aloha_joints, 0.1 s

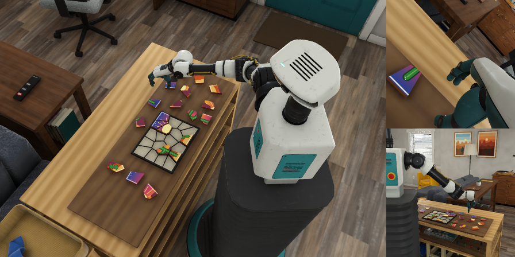R joints -4 50 71 54 -34 -1, 399 -606 77, 7 0 -100, 97 -25 6, 64, tips 15 7 125, 23 86 125, 7 86 125, -10 40 66, -21 39 60. Torso joints 449. Base. Camera 299 522 1428, -3 -54 -84, -100 4 2
[-0.065, 0.872, 1.246, 0.936, -0.590, -0.017, 0.67, 0.015, 0.007, 0.125, 0.023, 0.086, 0.125, 0.007, 0.086, 0.125, -0.010, 0.040, 0.066, -0.021, 0.039, 0.060, 0.449, 0.000, 0.000, 0.000]

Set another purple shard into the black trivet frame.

[-0.128, 0.883, 1.233, 0.699, -0.555, 0.377, 0.67, 0.015, 0.007, 0.125, 0.023, 0.086, 0.125, 0.007, 0.086, 0.125, -0.010, 0.040, 0.066, -0.021, 0.039, 0.059, 0.449, 0.000, 0.000, 0.000]
